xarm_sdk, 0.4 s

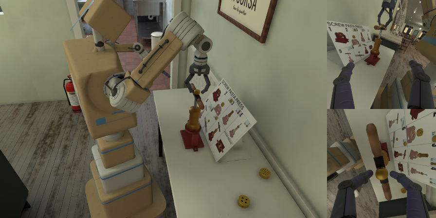R 414 -183 336, 0 0 -100, 81 -58 0, 39, tips 0 -28 146, 0 27 146. L 386 181 256, -2 -98 -18, -94 -4 33, 126, tips 0 75 146, 0 -74 147. Base. Camera -142 -889 886, 37 71 -60, 89 -46 0
right.set_servo_cartesian([413.5, -182.6, 335.6, -179.9, 0.0, 54.4])
right.set_gripper_position(261)
right.move_thumb(0.0, -27.9, 145.6)
right.move_index(0.0, 27.4, 146.3)
left.set_servo_cartesian([385.9, 180.7, 256.2, 118.3, -68.1, -27.5])
left.set_gripper_position(850)
left.move_thumb(0.0, 74.6, 146.0)
left.move_index(0.0, -74.1, 146.5)
base.move(0.0, 0.0, 0.0)

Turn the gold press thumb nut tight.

right.set_servo_cartesian([413.2, -182.8, 335.6, -179.8, 0.1, 57.4])
right.set_gripper_position(262)
right.move_thumb(0.0, -28.0, 145.6)
right.move_index(0.0, 27.5, 146.2)
left.set_servo_cartesian([386.0, 180.0, 256.2, 118.5, -68.1, -27.7])
